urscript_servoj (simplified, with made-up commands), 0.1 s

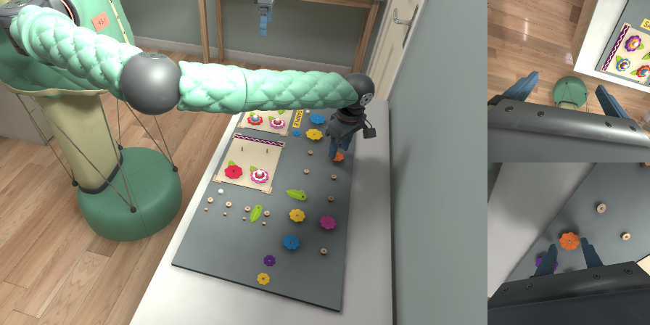R joints 98 32 -113 72 -77 75 76, 966 -248 48, 0 0 -100, -64 -77 0, 45. L joints 94 49 -84 119 -84 97 -110, 668 178 208, 0 0 -100, 0 -100 0, 110. Torso joints 580. Camera 838 -1006 739, -14 68 -72, 98 21 0
right: servoj([1.7188, 0.5672, -1.9685, 1.2489, -1.3491, 1.3045, 1.3190])
right: rq_move(150)
left: servoj([1.6415, 0.8625, -1.4652, 2.0698, -1.4635, 1.6842, -1.9252])
left: rq_move(0)
set_torso([0.580])

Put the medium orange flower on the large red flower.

right: servoj([1.7184, 0.5698, -1.9688, 1.2500, -1.3498, 1.3039, 1.3179])
